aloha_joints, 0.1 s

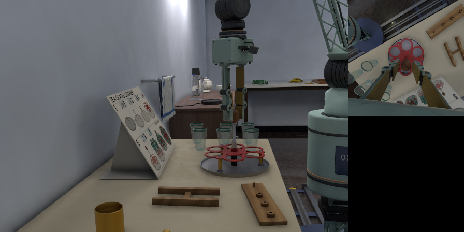R joints 49 22 122 0 36 76, 425 -450 188, 0 0 -100, 83 -56 0, 49. Torso joints 45. Camera 1535 -396 358, -96 -22 -16, -22 97 -4
[0.848, 0.384, 2.125, -0.004, 0.636, 1.323, 0.28, 0.045]

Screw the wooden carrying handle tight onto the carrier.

[0.848, 0.383, 2.126, -0.005, 0.633, 0.980, 0.28, 0.045]
